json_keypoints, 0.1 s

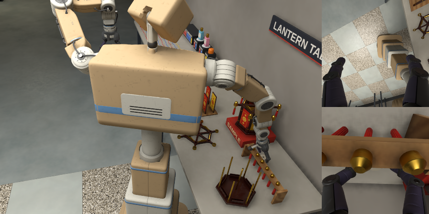R 234 -631 71, 13 -31 -94, 93 38 0, 61, tips 0 -39 146, 0 39 147. L 352 279 572, 0 0 -100, 0 -100 0, 126, tips 0 75 146, 0 -74 147. Base. Camera -880 -161 1231, 78 11 -62, 15 -99 2
{"right": {"points": [218.5, -594.2, 183.9, 196.3, -646.7, 70.7, 271.5, -616.0, 70.9], "thumb": [0.0, -39.1, 145.6], "index": [0.0, 38.6, 146.7]}, "left": {"points": [352.5, 279.1, 691.9, 352.4, 206.2, 571.8, 352.2, 352.3, 572.0], "thumb": [0.0, 74.6, 146.0], "index": [0.0, -74.0, 146.6]}, "base": [0.0, 0.0, 0.000]}

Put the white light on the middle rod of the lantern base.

{"right": {"points": [217.9, -593.8, 170.0, 195.7, -646.9, 57.1, 271.3, -616.0, 57.2], "thumb": [0.0, -39.3, 145.6], "index": [0.0, 39.0, 146.7]}, "left": {"points": [352.3, 279.1, 691.9, 352.2, 206.2, 571.8, 352.1, 352.3, 571.9]}, "base": [-0.1, -0.1, 0.000]}
